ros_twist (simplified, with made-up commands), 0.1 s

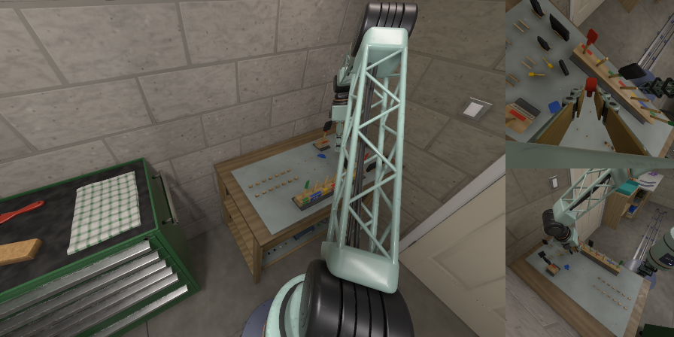R 583 -679 183, -34 4 -94, -52 82 22, 26. Base. Camera 52 171 860, 63 -34 -70, -48 -88 0

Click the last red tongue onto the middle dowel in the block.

twist: {linear: {x: -0.086, y: 0.103, z: 0.035}, angular: {x: -0.32, y: 0.57, z: -0.31}}
gripper: {position: 0.000}
cmd_vel: {linear: {x: 0.000, y: 0.000}, angular: {z: 0.00}}
